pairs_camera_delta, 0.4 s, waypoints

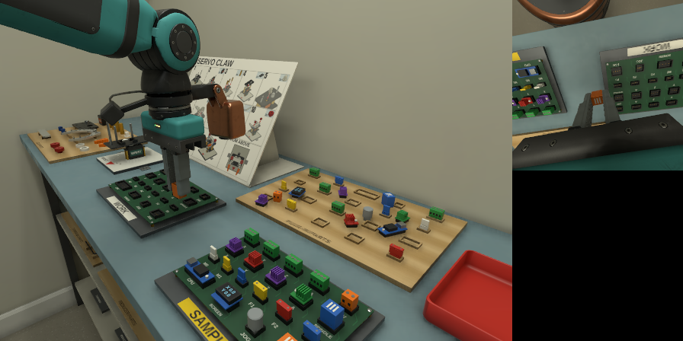R -131 25 543, 1 93 37, -71 -25 66, 19. Camera 313, 0 -93 -38

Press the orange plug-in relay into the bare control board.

position x=-50 y=+8 z=+23 rotation rx=+0.6 ry=+3.4 rz=+1.8 grip=-18
